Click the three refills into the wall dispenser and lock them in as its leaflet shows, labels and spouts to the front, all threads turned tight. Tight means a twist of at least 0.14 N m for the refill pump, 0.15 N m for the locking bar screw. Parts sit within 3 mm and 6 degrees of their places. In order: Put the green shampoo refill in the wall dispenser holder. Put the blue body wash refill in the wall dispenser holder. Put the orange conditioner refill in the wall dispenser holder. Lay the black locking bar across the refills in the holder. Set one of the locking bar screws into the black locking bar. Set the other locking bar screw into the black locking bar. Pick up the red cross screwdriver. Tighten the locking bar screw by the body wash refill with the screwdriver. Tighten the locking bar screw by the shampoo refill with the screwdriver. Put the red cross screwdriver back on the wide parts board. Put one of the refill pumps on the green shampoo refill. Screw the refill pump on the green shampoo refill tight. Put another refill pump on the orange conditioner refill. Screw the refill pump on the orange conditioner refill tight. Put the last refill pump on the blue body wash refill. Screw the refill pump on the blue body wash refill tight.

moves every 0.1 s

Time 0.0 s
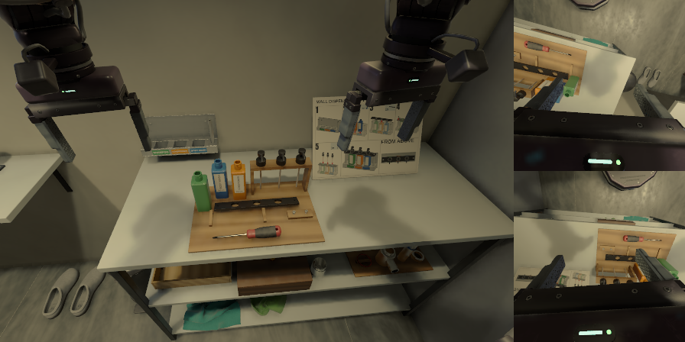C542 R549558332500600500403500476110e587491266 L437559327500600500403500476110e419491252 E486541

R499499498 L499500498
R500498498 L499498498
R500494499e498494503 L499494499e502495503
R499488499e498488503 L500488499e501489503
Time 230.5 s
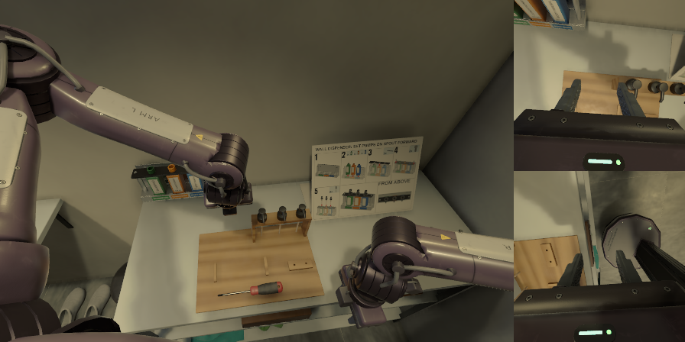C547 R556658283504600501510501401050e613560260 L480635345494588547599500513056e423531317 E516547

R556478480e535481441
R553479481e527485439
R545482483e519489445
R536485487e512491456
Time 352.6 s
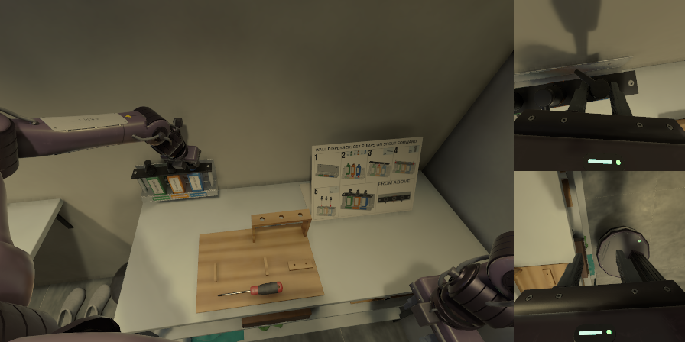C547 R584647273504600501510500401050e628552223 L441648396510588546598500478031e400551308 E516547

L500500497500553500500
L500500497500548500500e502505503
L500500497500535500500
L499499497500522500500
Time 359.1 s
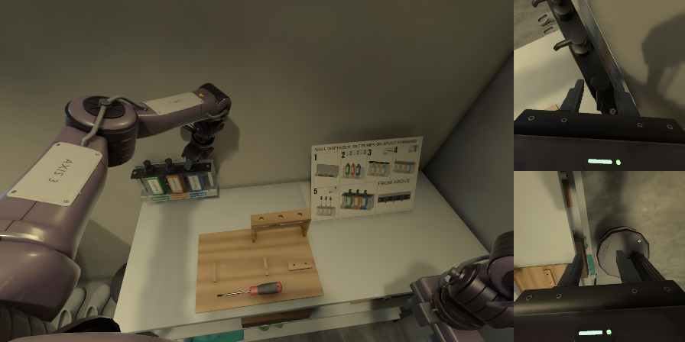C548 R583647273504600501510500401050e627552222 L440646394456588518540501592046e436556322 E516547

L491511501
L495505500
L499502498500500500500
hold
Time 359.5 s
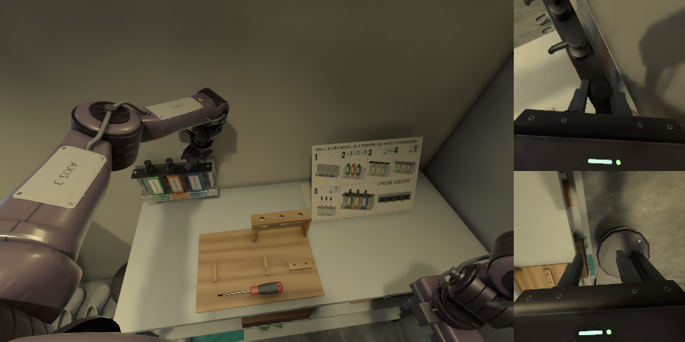C548 R584647273504600501510500401050e627552222 L439649395457588519539500592031e437558322 E516547

hold
hold
hold
hold
hold
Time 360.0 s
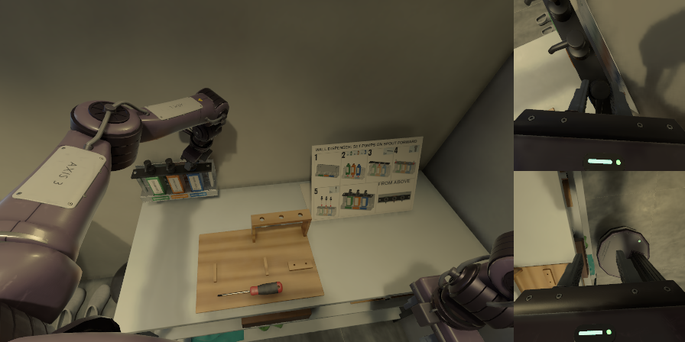C548 R583647273504600501510500401050e627552222 L439649395457588519540500592031e437558322 E516547

L499499498499517500500
L500500498499535500500e453490492
L499500498499546500500
L500500498499552500500
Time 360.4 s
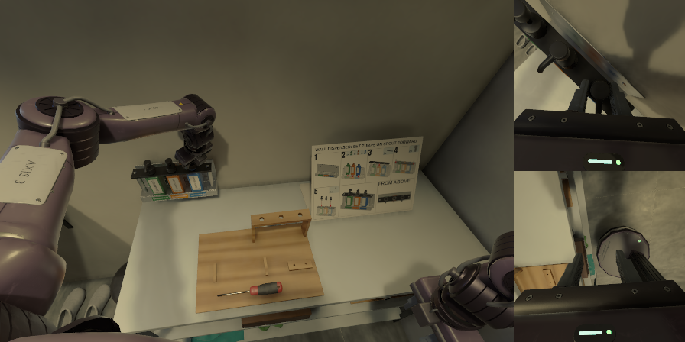C548 R583647273504600501510500401050e627552222 L439649396469588536575500566031e419554318 E516547

L500500497499555500500
L501500497499555500500
L501500496499555500500
L501500496499555501500
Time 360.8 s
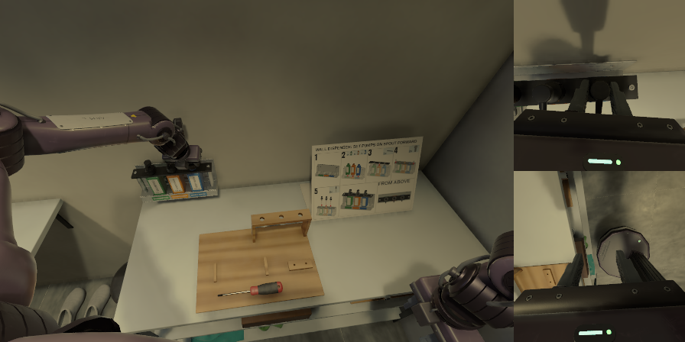C547 R584647273504600501510500401050e628552223 L440649396506588547599500488031e400550308 E516547

L500500495499552501500e492503495
L499500495500546500500e500506501
L499500495500533501500e506505506
L498499496500520501500
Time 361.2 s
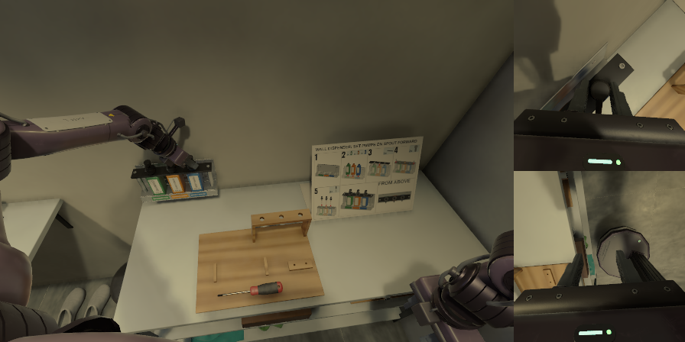C548 R584647273504600501510500401050e628552222 L441649395534588534570500429031e398551306 E516547

L498499496500511501500
L498500496500504501515
hold
hold
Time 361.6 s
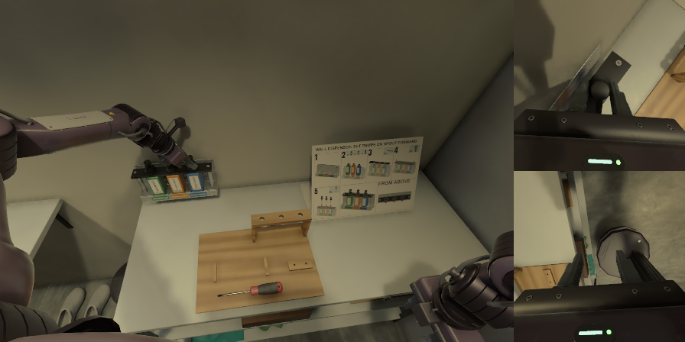C548 R583647273504600501510500401050e628552222 L441649395537588530563500423035e399551307 E516547

L498499497
L499496499
L495487496e495499496
L491477492500499500500e487495490
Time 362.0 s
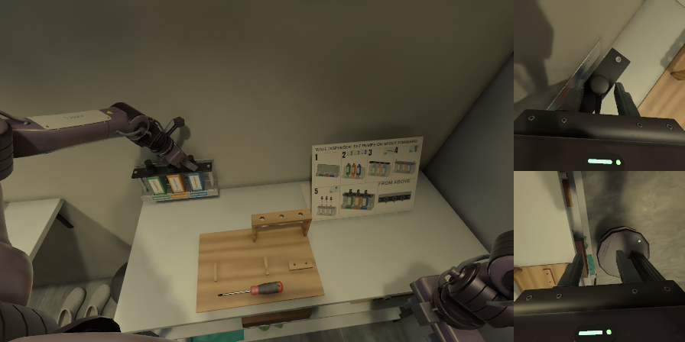C547 R584647273504600501510500401050e628552223 L440646394536588530563500423046e398551306 E516547

L490471488500493500500e482491485
L492472486500483500500e482493482
L498481488499466500500e485498485
L506490490499452500500e497499496
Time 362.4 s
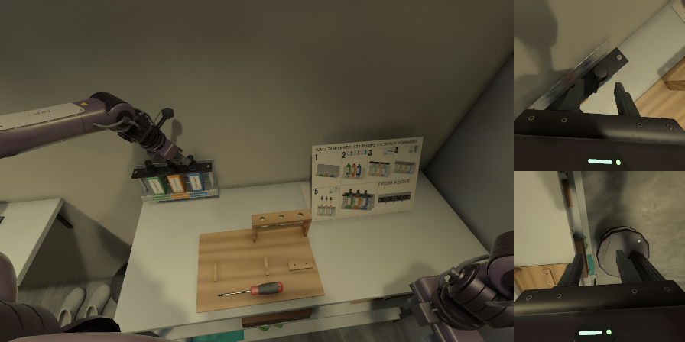C547 R584647273505600501510500401050e628552223 L437636390526588539583500444046e390548298 E516547

L511496494500448500500
L512498498500448501500
L512499501500447501500
L512500502500447500500
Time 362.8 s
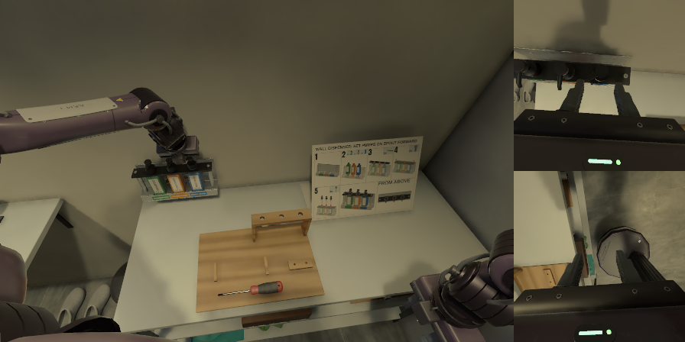C547 R584646274505600501510500401050e628552223 L441635389490588546598500521046e399548307 E516547

L509502504500448500500e565501540
L507505506500448500500e576501536
L501511508500455501500e574507525
L494520508500466501500e562518515
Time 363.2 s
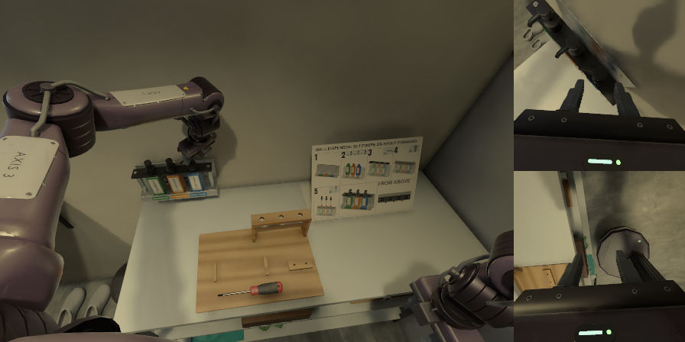C547 R583647273504600501510500401050e627552223 L444638392461588526557501582046e427550320 E516547

L489523506501479500500
L488522504501490500480
L489516502
L493509500
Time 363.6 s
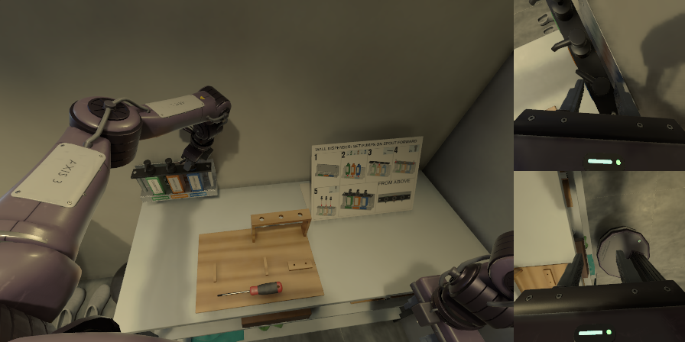C548 R583647273504600501510500401050e627552222 L439648394456588518539500592042e438557322 E516547

L497504499
hold
hold
hold
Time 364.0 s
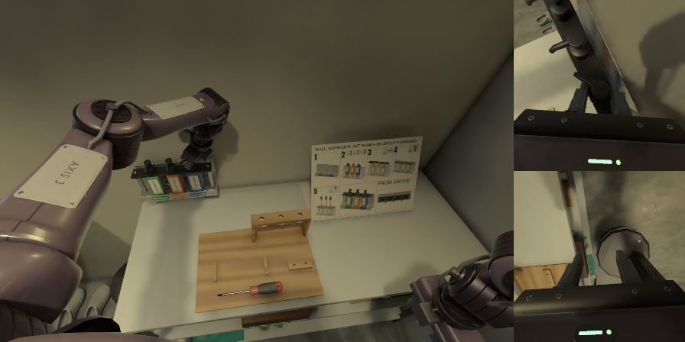C547 R583647273504600501510500401050e627552223 L439648395456588519539500592031e438558322 E516547

hold
hold
L498503498499517499500e475499497
L498502499499535499500
L498502499499547499500
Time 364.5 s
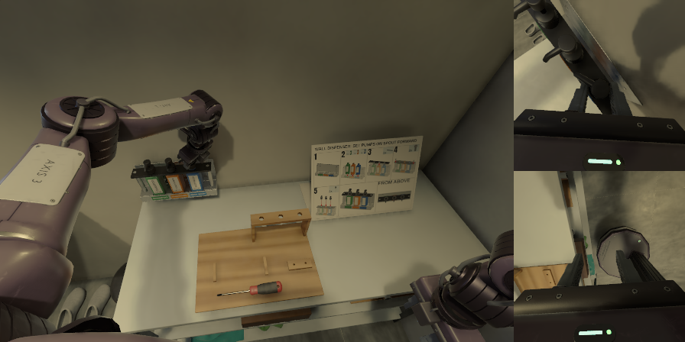C547 R583647273504600501510500401050e627552223 L439648396463588529562500579031e425555320 E516547

L499503499499554500500
L499503499499558500500
L500503498499558500500e459490476
L500503498499558500500
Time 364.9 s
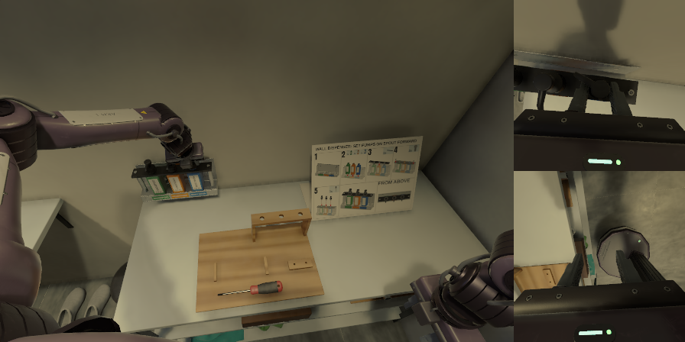C547 R584646274504600501510500401050e628552223 L440648397497588547600500506031e403549311 E516547

L500503497500558501500
L500503497500556501500e493505496
L500502497500551501500e503514503
L499502496500537501500
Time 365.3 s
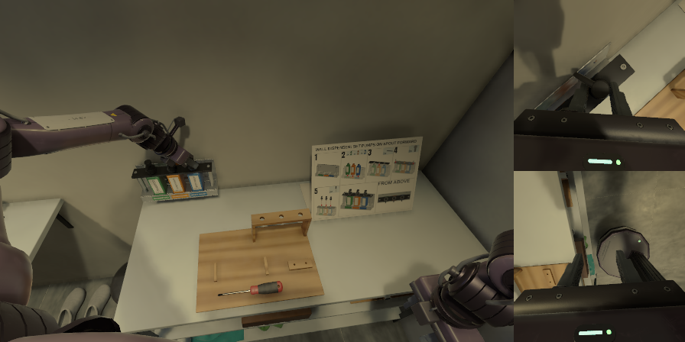C547 R584647274504600501510500401050e628552223 L441649396533588533572500430031e399551307 E516547

L499502497500523500500
L499502497500512501500
L499502497500505501515
hold
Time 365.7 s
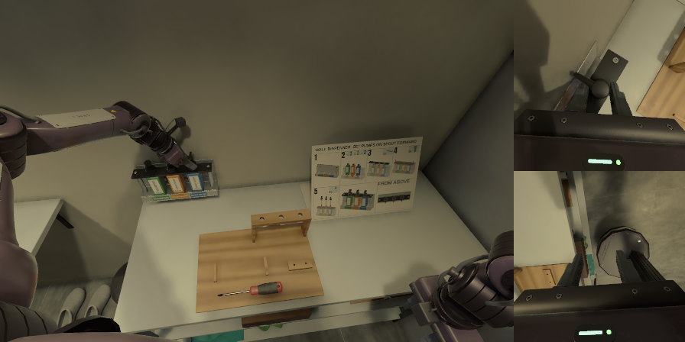C547 R583647273504600501510500401050e627552223 L441649396540588526554500416031e401552309 E516547

hold
hold
hold
hold
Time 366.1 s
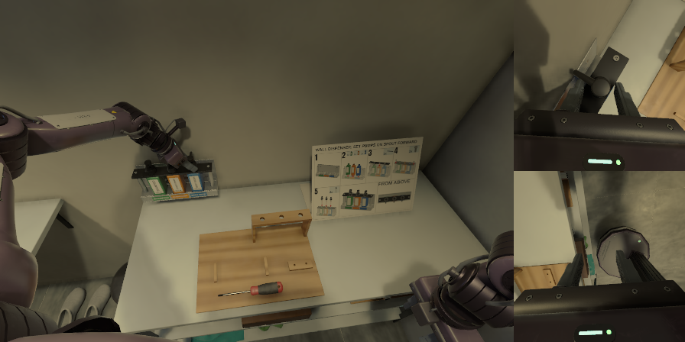C547 R584647273505600501510500401050e628552223 L441650395539588525554500416046e402552309 E516547

L500498498501498500500
L500499499501484500500
L499499499500466500500
L499499499500453500500
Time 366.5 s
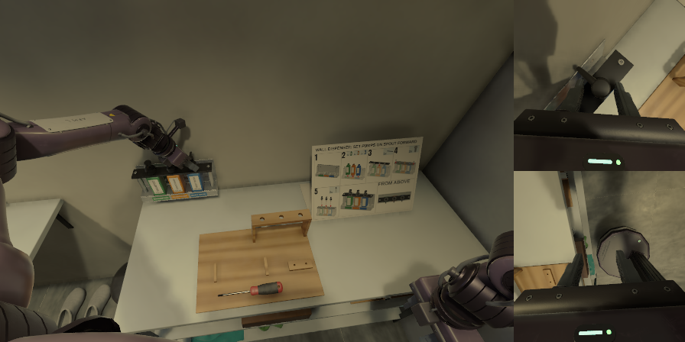C548 R584647273504600501510500401050e628552223 L441650395531588535574500433046e398553306 E516547

L499499500500446500500
L499499500500443500500
L499499500500442500500
L499499499500443501500e541507527
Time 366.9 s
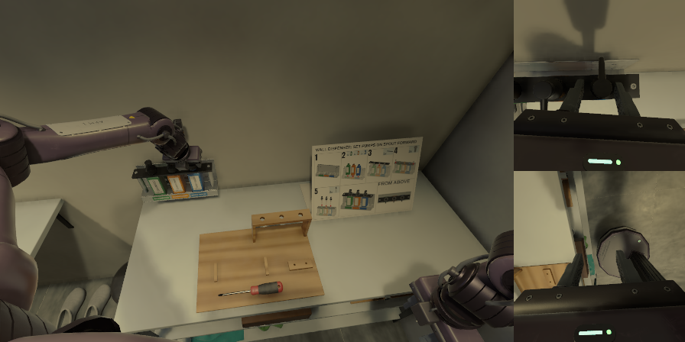C547 R584647274505600501510500401050e628552223 L440649396495589546599500512046e402556309 E516547

L498499499500443501500
L498498499500446501500
L499500496500451501500e567513522
L499500495500463500500e558507515
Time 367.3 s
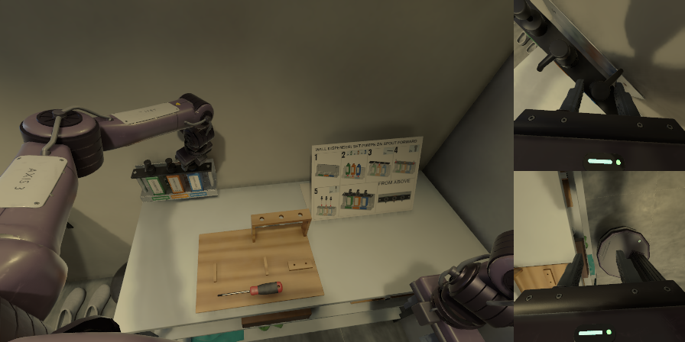C548 R583647273504600501510500401050e627552222 L439649395462588528560500580046e425560319 E516547

L499498497500476500480
L498497497500487500500
L499499497
L499499498500499500500
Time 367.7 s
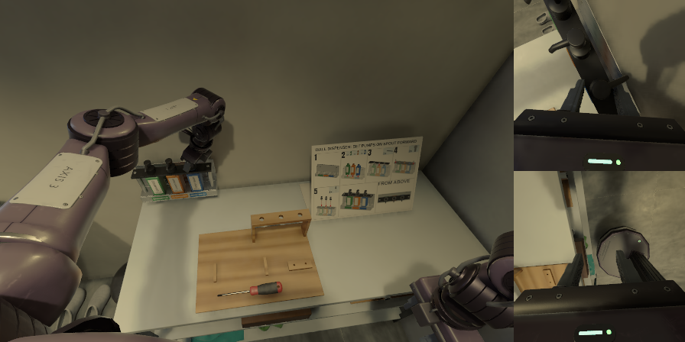C547 R583647273504600501510500401050e627552222 L439649395457588518540500592038e436561321 E516547

hold
hold
hold
hold
hold
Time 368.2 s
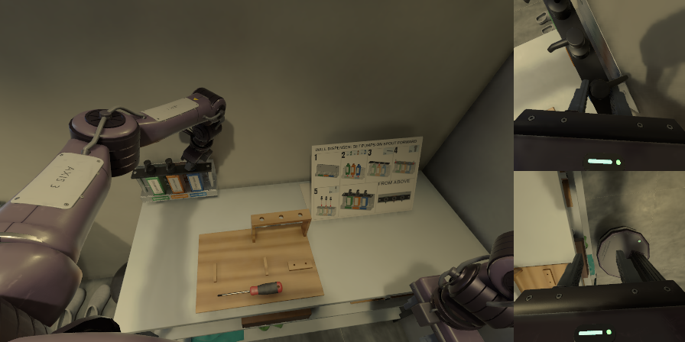C548 R583647273504600501510500401050e627552222 L439649395457588518539500592031e436561321 E516547

L498499498500515500500
L498500499500531500500
L498500499500541500500
L499500499500549500500
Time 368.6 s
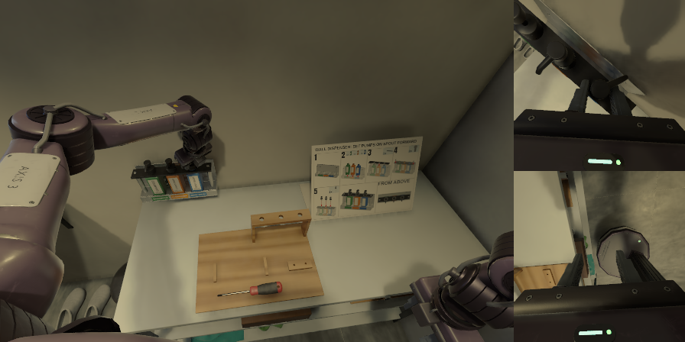C548 R583647273504600501510500401050e627552222 L439649396471588537578500562031e419557318 E516547

L499500499500554500500e450484478
L500500498499556500500
L500500498499556501500
L500500498500556501500
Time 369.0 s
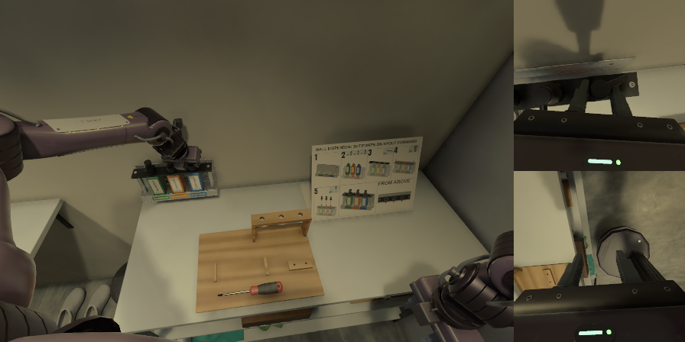C547 R584647273504600501510500401050e628552223 L440649396509588546598500482031e400552308 E516547

L500500497500553500500
L500500497500549501500
L499500497500539501500
L499500497500525500500
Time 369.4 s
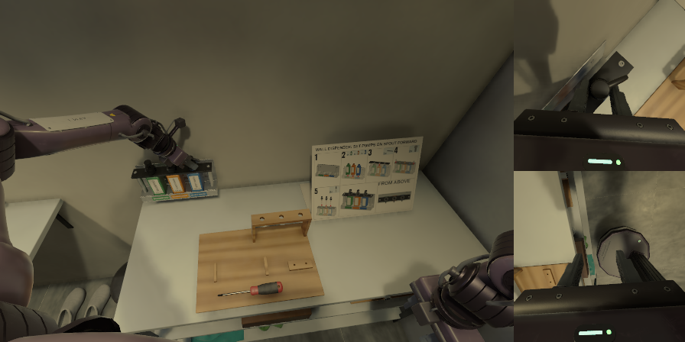C548 R584647273504600501510500401050e628552223 L441649395535588532567500426031e399551307 E516547

L499500497500513500500
L498500497500505501515
L498500498500502501500
hold
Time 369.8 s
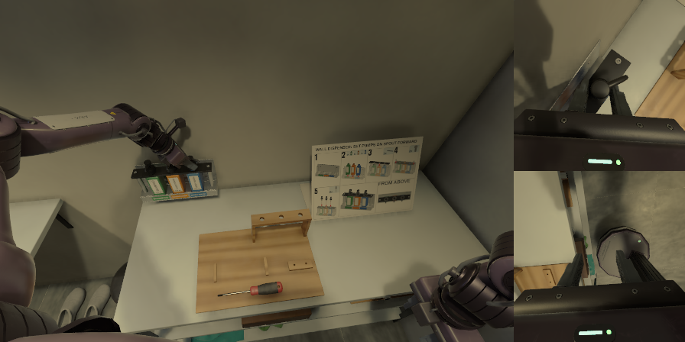C548 R583647273504600501510500401050e627552222 L441649395537588529561500421031e400551308 E516547

hold
hold
hold
L501498499
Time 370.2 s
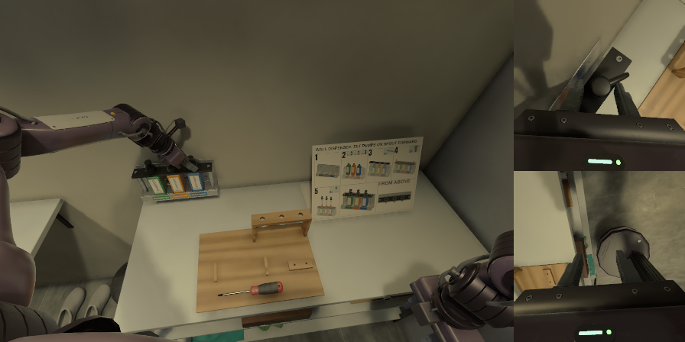C547 R584647273505600501510500401050e628552223 L441650395537588529561500421046e401551308 E516547

L498490496
L492479492
L489472488500494500500
L490471487500486500500
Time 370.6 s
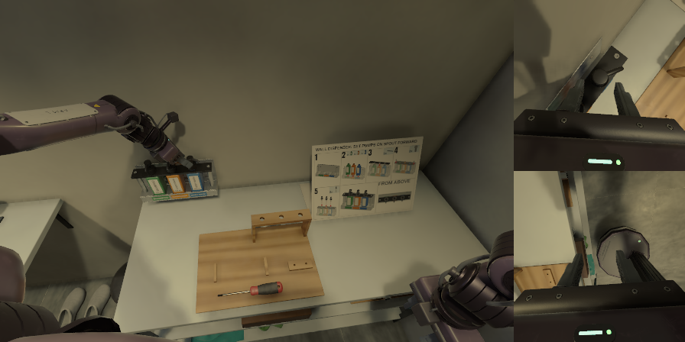C548 R584647273504600501510500401050e628552222 L437641392535588531566500425046e395548303 E516547

L496478488500471500500
L504488489500455500500
L510494493500448500500
L512497497500447500500
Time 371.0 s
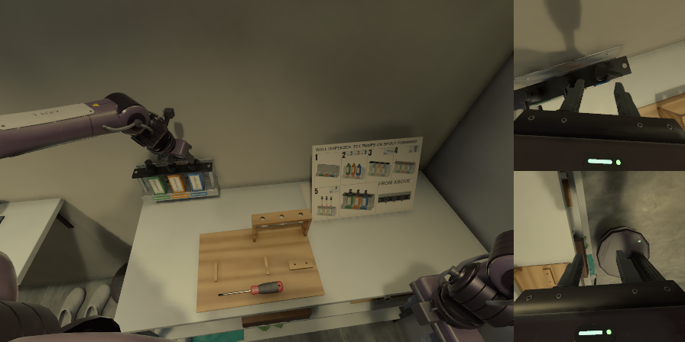C547 R584647274505600501510500401050e628552224 L439636389508588546599500483046e391547300 E516547

L512500500500447500500
L512500502500447500500
L510500504500446501500
L508503505500446501500
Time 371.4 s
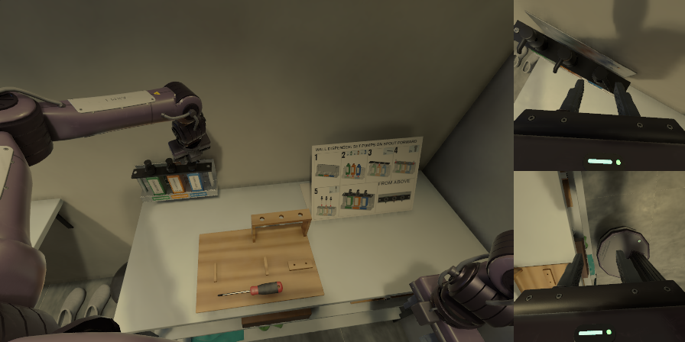C547 R584647273504600501510500401050e628552223 L443636390472588537580500560046e409549314 E516547

L504510506500452500500e574508529
L496518507500462500500e565511518
L490521508501474500500
L487523505500487500500
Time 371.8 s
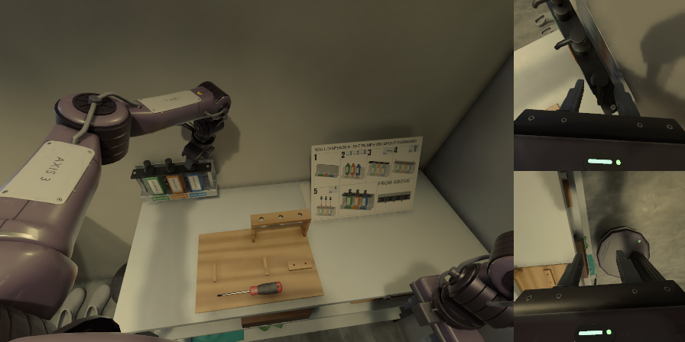C548 R583647273504600501510500401050e627552222 L441645394457588519541500591046e434555322 E516547

L488518503500496500480
L492511501
L496506499
hold
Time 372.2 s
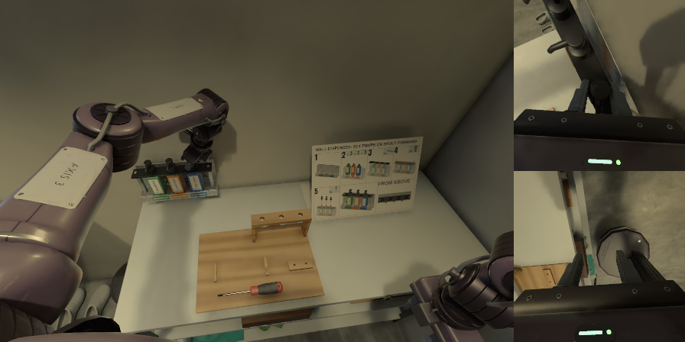C548 R583647273504600501510500401050e628552222 L439649395457588518539500592031e438559322 E516547

hold
hold
hold
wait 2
L499500498500516500500
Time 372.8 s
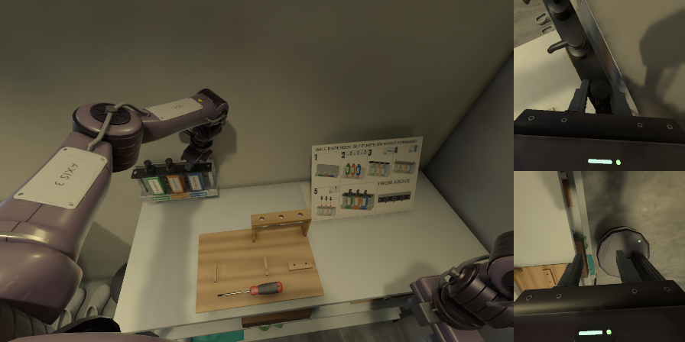C547 R583647273504600501510500401050e627552223 L439649395457588519540500592031e437559322 E516547

L499501498500533500500
L499501499499545500500e445488487
L500501498499552500500
L500501498499554500500
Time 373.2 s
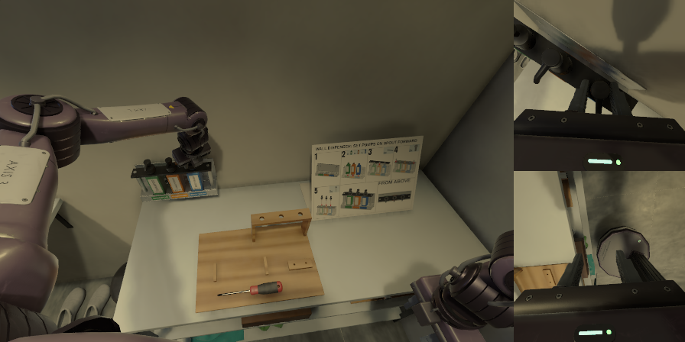C547 R583646273504600501510500401050e627552222 L439648396476588541586500551031e414552316 E516547

L501501497499555500500
L501501497499555500500
L500501496499555501500
L500501496500553501500e490504493
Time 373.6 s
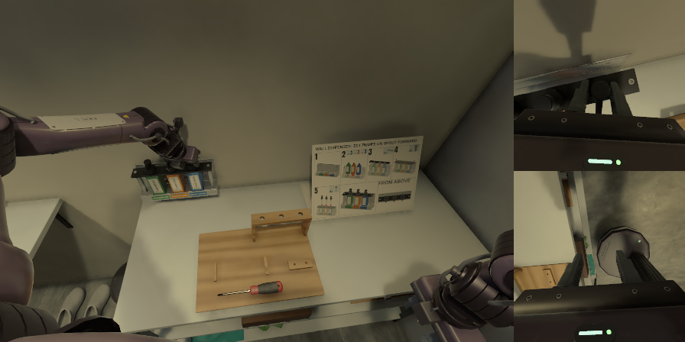C547 R584646273504600501510500401050e628552223 L441649396514588545595500470031e399550307 E516547

L500501496500548501500e500508500
L499501496500535501500
L498500496500521501500
L498500496500511501500
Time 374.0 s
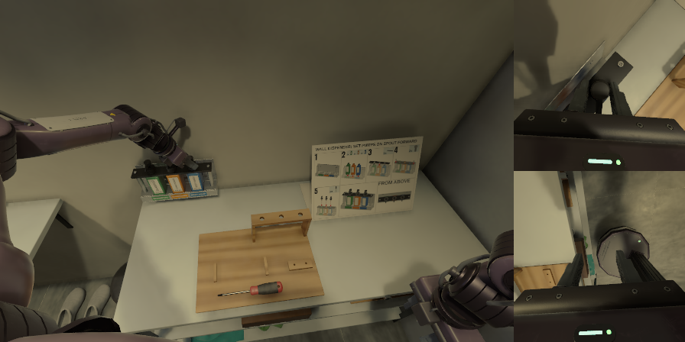C548 R584647273504600501510500401050e627552223 L441649396535588531566500425031e399552307 E516547

L498500496500504500515
hold
L498500497500501501500
hold
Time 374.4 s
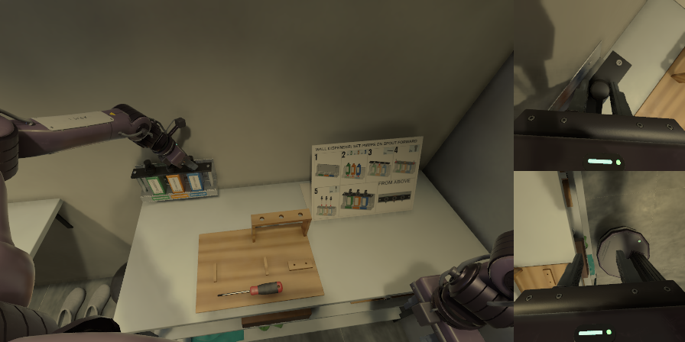C548 R583647273504600501510500401050e628552222 L441649396537588530563500423032e400552307 E516547

hold
L500499498
L500498498
L496488495
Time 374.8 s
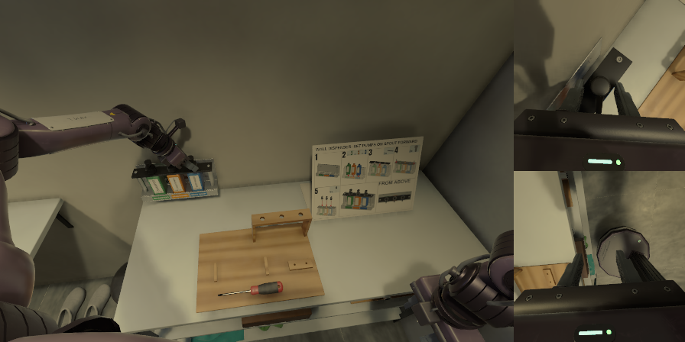C547 R584647273505600501510500401050e628552223 L441649395536588530563500422046e400552308 E516547

L492477491500499500500e487496490
L489472488500492500500e481495484
L490472487500484500500
L498479488500468500500
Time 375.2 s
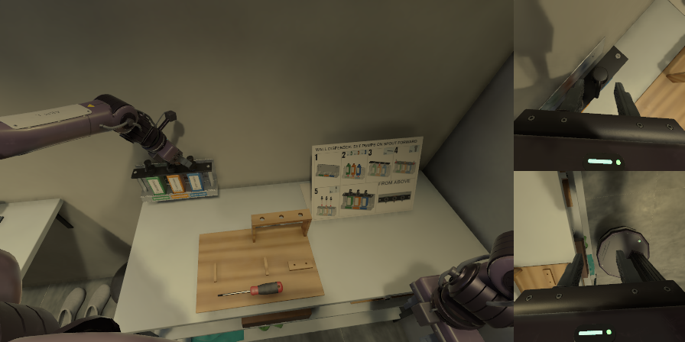C547 R584647273505600501510500401050e628552223 L437639391532588534572500431046e391549300 E516547

L506489490500454500500
L511496494500448500500
L512499498500447500500e526498527
L512500500500448500500e540496537
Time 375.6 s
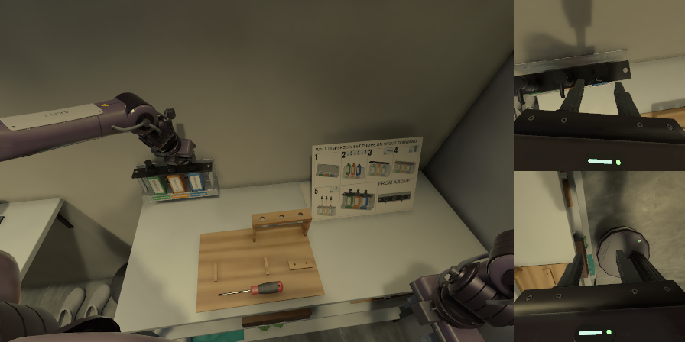C547 R584647274505600501510500401050e628552224 L440636389500588547600500499046e394549303 E516547

L511499502500448500500
L509501504500448500500e563503540
L507504506499448501500e576504535
L502510507500454501500e575508528
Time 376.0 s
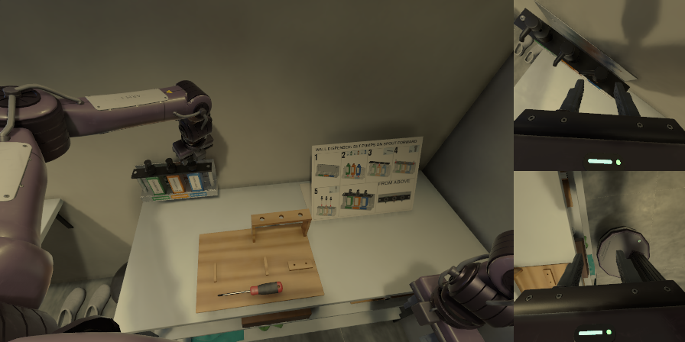C547 R584647273505600501510500401050e628552223 L444637391467588533571500571046e419549318 E516547

L495519508500464500500e564516516
L489523507500477500500e545523507
L488522504501490500480
L489517502501497500500
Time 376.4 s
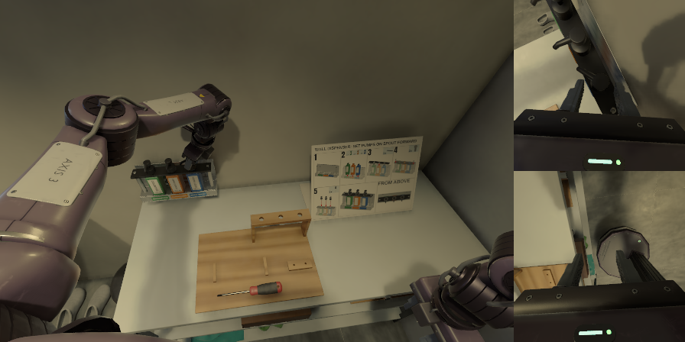C548 R583647273504600501510500401050e627552222 L440647394457588518540501592046e436557322 E516547

L492510501
L497505499
hold
hold
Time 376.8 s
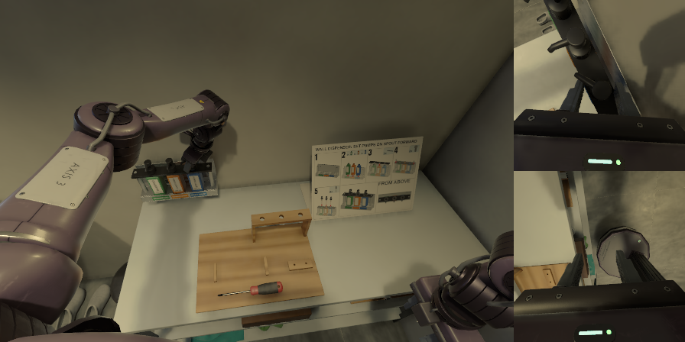C547 R584647273504600501510500401050e627552223 L439650395457588519540500592046e438559322 E516547

hold
hold
hold
hold
